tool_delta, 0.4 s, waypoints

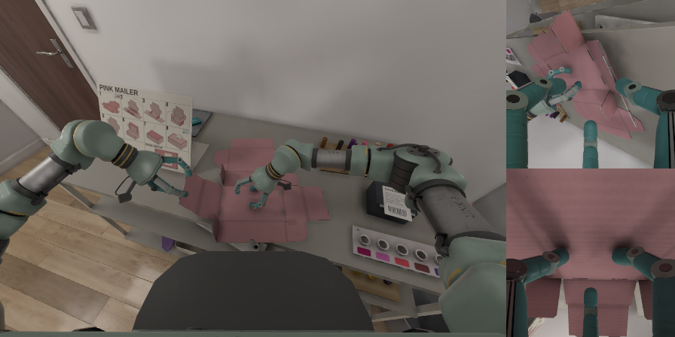R -18 589 389, -53 85 2, -43 -25 -87, 58, tips 0 -36 146, 31 18 145, -33 19 146. L -214 466 339, 60 80 4, -80 60 -5, 65, tips 0 41 146, 35 -20 146, -35 -20 146. Base. Head 0 49. Camera 615, 0 75 66, 100 0 0

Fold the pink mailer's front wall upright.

R513500515499500501530t500489503i533511501m500500500 L569498507525490489519t500512500i510494500m490494500 B499500500 E503499
